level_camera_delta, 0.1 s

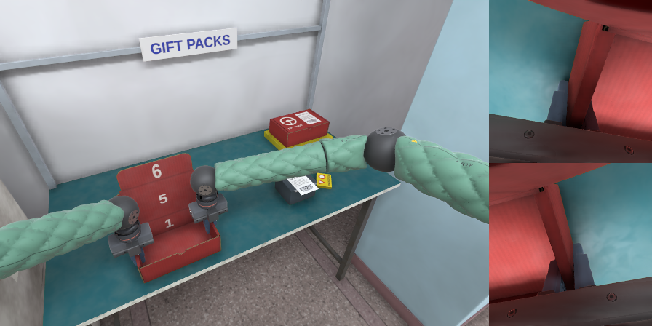R -107 742 608, 0 100 0, 89 0 46, 9. L -316 758 500, 0 100 0, 89 0 46, 9. Base. Camera 773, 0 61 79, 100 -1 0

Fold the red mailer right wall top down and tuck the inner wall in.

R501513500500500500499 L500500500500500500499 B500500500
